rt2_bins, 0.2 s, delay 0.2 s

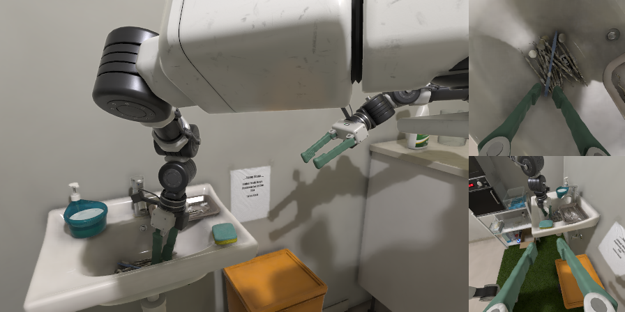R 597 95 986, 0 87 -50, 100 0 0, 45. L 610 535 763, 12 22 -97, 76 -65 -6, 26. Camera -89 581 1236, 90 -33 -28, -35 -94 -2

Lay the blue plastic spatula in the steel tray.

0 128 128 128 128 128 128 162 128 128 128 128 128 128 202
